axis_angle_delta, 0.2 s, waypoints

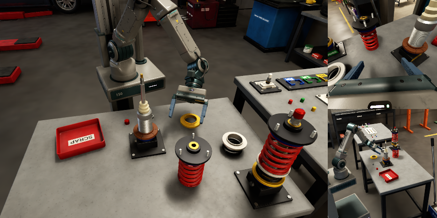R 622 83 100, 61 -57 -55, -68 -73 0, 110. Base. Camera 1134 -256 618, -71 34 -62, 43 90 0

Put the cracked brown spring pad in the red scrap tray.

position: -4.0 -5.2 0.3; rotation: 0.35 0.42 -0.84 6.6
base: 0.0 0.0 0.0
